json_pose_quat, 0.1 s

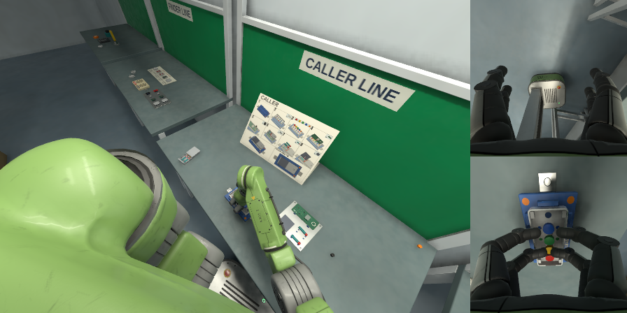R 376 174 28, 5 11 -99, -94 35 -1, 21, tips 18 -18 130, 18 19 130, -18 10 131, -18 -10 131. L 61 597 96, 0 0 -100, 99 -11 0, 126, tips 18 74 147, 18 -74 147, -18 -74 147, -18 74 147. Base. Camera 96 42 746, 53 32 -78, 52 -85 0
{"right": {"position": [0.376, 0.174, 0.028], "rotation": [0.051, -0.570, 0.819, 0.031], "gripper": 0.021, "thumb": [0.018, -0.018, 0.130], "index": [0.018, 0.019, 0.130], "middle": [-0.018, 0.010, 0.131], "ring": [-0.018, -0.010, 0.131]}, "left": {"position": [0.061, 0.597, 0.096], "rotation": [0.001, 0.743, 0.669, -0.001], "gripper": 0.126, "thumb": [0.018, 0.074, 0.147], "index": [0.018, -0.074, 0.147], "middle": [-0.018, -0.074, 0.147], "ring": [-0.018, 0.074, 0.147]}, "base": [0.000, 0.000, 0.000]}

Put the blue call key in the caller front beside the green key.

{"right": {"position": [0.376, 0.174, 0.035], "gripper": 0.025, "thumb": [0.018, -0.020, 0.131], "index": [0.018, 0.021, 0.131]}, "left": {"rotation": [0.000, 0.743, 0.669, -0.001]}}
